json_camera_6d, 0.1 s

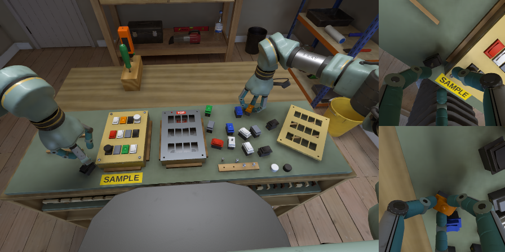R 246 -79 721, 0 61 79, -55 66 -51, 20, tips 0 -18 145, 16 9 146, -16 8 146. L -309 79 527, 1 61 80, 29 -76 58, 38, tips 0 27 147, 23 -13 146, -23 -14 147. Base. Head -4 52. Camera 577, 0 -61 -79
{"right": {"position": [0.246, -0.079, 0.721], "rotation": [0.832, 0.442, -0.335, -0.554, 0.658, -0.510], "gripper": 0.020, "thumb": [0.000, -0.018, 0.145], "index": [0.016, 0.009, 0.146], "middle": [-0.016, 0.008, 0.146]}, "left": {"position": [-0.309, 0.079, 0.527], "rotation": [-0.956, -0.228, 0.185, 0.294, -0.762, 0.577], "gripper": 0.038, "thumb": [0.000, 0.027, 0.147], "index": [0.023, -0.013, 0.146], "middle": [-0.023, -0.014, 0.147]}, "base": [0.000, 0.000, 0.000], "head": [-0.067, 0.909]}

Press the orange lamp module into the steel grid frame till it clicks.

{"right": {"position": [0.246, -0.080, 0.721], "rotation": [0.832, 0.442, -0.335, -0.554, 0.657, -0.511], "gripper": 0.006, "thumb": [0.000, -0.012, 0.142], "index": [0.006, 0.005, 0.141], "middle": [-0.005, 0.004, 0.141]}, "left": {"position": [-0.325, 0.094, 0.534], "rotation": [-0.917, -0.317, 0.244, 0.400, -0.729, 0.556], "gripper": 0.038, "thumb": [0.000, 0.027, 0.147], "index": [0.024, -0.014, 0.146], "middle": [-0.023, -0.014, 0.146]}, "base": [0.000, 0.000, 0.000], "head": [-0.067, 0.909]}
